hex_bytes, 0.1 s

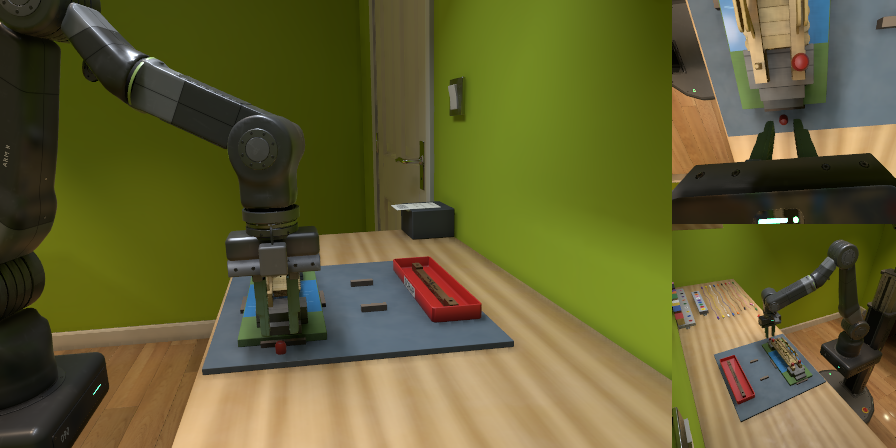R -83 249 580, 0 100 0, 99 0 11, 25. Base. Camera 1148, -1 21 98, 100 4 0

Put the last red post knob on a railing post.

7FF801840800800800C5C800800800
